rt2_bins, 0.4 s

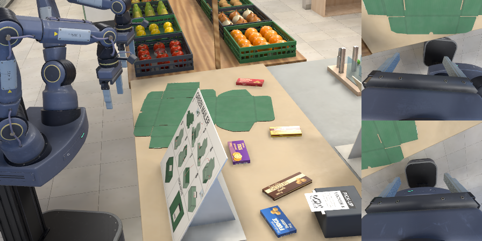R 375 -33 208, 0 0 -100, 0 -100 0, 110. L 329 302 222, 0 0 -100, 0 -100 0, 110. Base. Camera 917 -1383 859, -20 86 -47, 98 18 -9

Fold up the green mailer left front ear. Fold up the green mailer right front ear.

0 128 128 128 128 128 128 0 128 128 128 128 128 128 0 126 221 136
